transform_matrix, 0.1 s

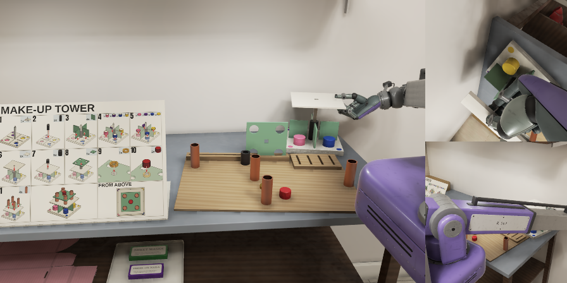R 788 -84 163, 28 89 35, 18 30 -93, 1, tips 16 39 123, 23 55 121, 7 54 123, -8 28 64, -17 31 57. Base. Camera -376 524 538, 91 -13 -39, -14 -99 -1
matrix: 0.942 0.183 0.283 0.788 -0.328 0.305 0.894 -0.084 0.078 -0.935 0.347 0.163; gripper: 0.001; thumb: 0.016 0.039 0.123; index: 0.023 0.055 0.121; middle: 0.007 0.054 0.123; ring: -0.008 0.028 0.064; little: -0.017 0.031 0.057
base: 0.000 0.000 0.000

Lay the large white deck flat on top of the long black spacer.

matrix: 0.942 0.183 0.283 0.788 -0.328 0.309 0.893 -0.083 0.076 -0.933 0.351 0.157; gripper: 0.000; thumb: 0.018 0.071 0.105; index: 0.022 0.046 0.118; middle: 0.005 0.036 0.112; ring: -0.008 0.029 0.063; little: -0.016 0.031 0.058
